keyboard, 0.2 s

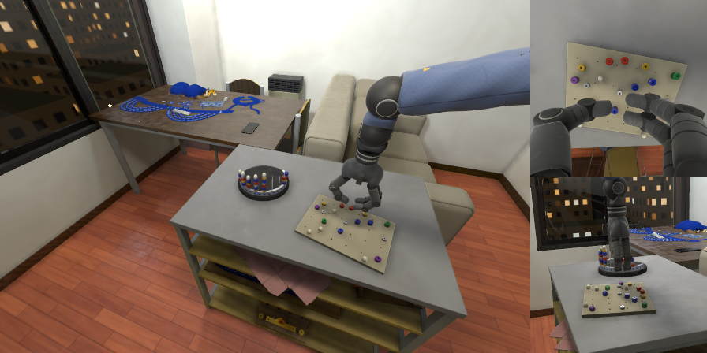R 281 520 520, 0 100 2, 90 0 -44, 16, tips 0 -21 159, 15 19 160, -15 18 160. Base. Camera 623, 0 61 79, 100 0 0

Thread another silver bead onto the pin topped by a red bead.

> d37 f7 s31 e1 x1
